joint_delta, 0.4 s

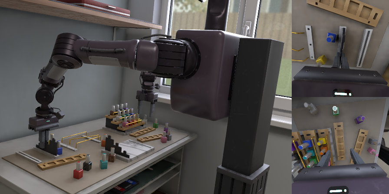R joints 105 39 -123 87 -68 13 39, 540 -247 117, 0 0 -100, -99 -14 0, 64. L joints 91 33 -121 59 -63 15 128, 597 309 40, 1 0 -100, -14 99 0, 4. Torso joints 746. Base. Camera -401 857 470, 64 -75 -18, -74 -66 9

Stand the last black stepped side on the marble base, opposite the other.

L511506503510490499500496 B500500500
